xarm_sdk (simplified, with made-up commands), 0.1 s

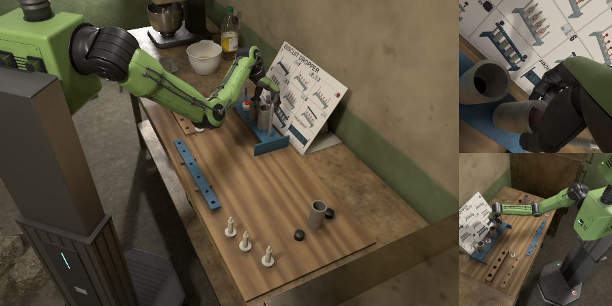R 518 -450 155, -37 -2 -93, 64 -73 -23, 41, tips 14 19 124, 24 76 125, 7 75 125, -10 40 62. Base. Camera -622 -697 969, 71 24 -66, 32 -95 0
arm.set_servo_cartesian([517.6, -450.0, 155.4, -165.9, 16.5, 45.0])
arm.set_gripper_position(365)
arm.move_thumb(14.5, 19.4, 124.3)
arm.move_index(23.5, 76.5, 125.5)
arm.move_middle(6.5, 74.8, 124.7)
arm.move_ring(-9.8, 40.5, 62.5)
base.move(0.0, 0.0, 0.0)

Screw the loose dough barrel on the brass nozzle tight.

arm.set_servo_cartesian([516.6, -451.4, 155.3, -166.8, 10.6, 19.3])
arm.set_gripper_position(243)
arm.move_thumb(15.4, 21.4, 124.3)
arm.move_index(23.6, 76.4, 125.5)
arm.move_middle(6.5, 74.2, 124.7)
arm.move_ring(-9.8, 40.5, 63.7)
